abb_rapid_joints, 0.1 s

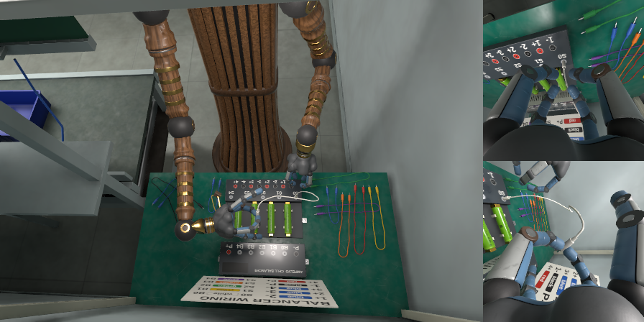R joints -7 30 -1 60 78 -98 -35, 672 113 325, -27 94 -22, 77 34 53, 4, tips 0 -11 162, 116 0 177, 0 13 162, -116 0 177. L joints -46 -28 38 124 15 -82 -43, 469 281 160, 32 -5 -95, -50 84 -21, 34, tips 0 28 179, 26 0 178, 0 -26 178, -26 0 178. Torso joints 623. Base. Camera 927 174 1466, -39 -11 -92, -5 99 -10
T_ROB_R: MoveAbsJ [-6.9,29.7,-1.3,60.1,77.9,-97.6,-35.2], vmax, fine, tool0;
T_ROB_R: g_MoveTo 4.3;
T_ROB_R: Set_thumb [0.0,-11.2,162.1];
T_ROB_R: Set_index [115.6,0.0,176.9];
T_ROB_R: Set_middle [0.0,12.6,162.3];
T_ROB_R: Set_ring [-116.0,0.0,176.9];
T_ROB_L: MoveAbsJ [-46.4,-27.9,38.1,123.9,15.1,-81.9,-42.8], vmax, fine, tool0;
T_ROB_L: g_MoveTo 34.2;
T_ROB_L: Set_thumb [0.0,27.8,178.5];
T_ROB_L: Set_index [26.0,0.2,177.9];
T_ROB_L: Set_middle [0.2,-26.0,178.3];
T_ROB_L: Set_ring [-26.2,0.1,178.3];
Set_torso [622.9];
Set_base [0.0,0.0,0.0];

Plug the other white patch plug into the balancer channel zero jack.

T_ROB_R: MoveAbsJ [-6.8,29.8,-1.3,59.7,77.8,-97.5,-35.4], vmax, fine, tool0;
T_ROB_R: g_MoveTo 0.0;
T_ROB_R: Set_thumb [0.0,0.5,153.0];
T_ROB_R: Set_index [115.7,0.0,176.8];
T_ROB_R: Set_middle [0.5,-6.3,146.3];
T_ROB_R: Set_ring [-116.0,0.0,177.0];
T_ROB_L: MoveAbsJ [-49.2,-29.4,39.6,126.3,16.0,-79.4,-48.1], vmax, fine, tool0;
T_ROB_L: g_MoveTo 26.5;
T_ROB_L: Set_thumb [0.0,22.1,176.1];
T_ROB_L: Set_index [19.4,0.2,175.0];
T_ROB_L: Set_middle [0.2,-18.4,174.9];
T_ROB_L: Set_ring [-18.6,0.1,174.9];
